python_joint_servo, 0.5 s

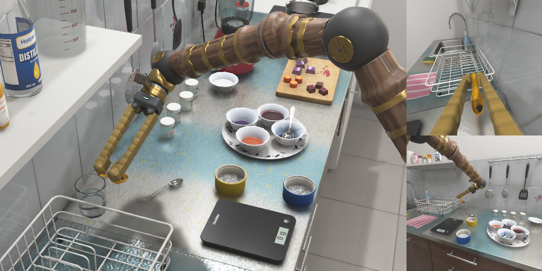R joints -25 40 81 61 83 53, 755 647 1043, -50 73 -47, 80 60 8, 16. Camera -357 951 1951, 73 -37 -58, -44 -90 2
arm.servo_j([-0.435, 0.704, 1.412, 1.067, 1.447, 0.923])
arm.gripper.move(0.016)

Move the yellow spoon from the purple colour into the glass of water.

arm.servo_j([-0.434, 0.752, 1.413, 1.334, 1.422, 0.995])
arm.gripper.move(0.000)
